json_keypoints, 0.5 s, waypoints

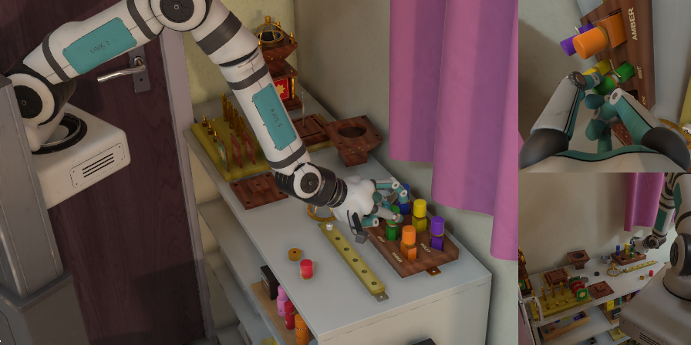R 512 -478 88, 72 -31 -62, 23 95 -22, 21, tips 0 -19 150, -22 7 87, -9 -14 111, -11 16 148, -39 -13 146. Base. Camera -594 -1286 1115, 57 61 -55, 69 -72 -8
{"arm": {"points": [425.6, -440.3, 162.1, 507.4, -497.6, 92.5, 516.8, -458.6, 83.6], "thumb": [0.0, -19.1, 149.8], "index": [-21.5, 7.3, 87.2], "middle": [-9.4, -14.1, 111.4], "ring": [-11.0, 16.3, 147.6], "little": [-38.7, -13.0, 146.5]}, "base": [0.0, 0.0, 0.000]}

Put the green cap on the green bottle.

{"arm": {"points": [454.5, -406.3, 164.3, 505.6, -485.8, 89.4, 521.6, -466.2, 83.9], "thumb": [0.0, -10.4, 145.2], "index": [-20.1, 6.6, 93.4], "middle": [-11.5, -16.4, 104.8], "ring": [-8.1, 10.3, 144.6], "little": [-38.6, -13.0, 146.4]}}
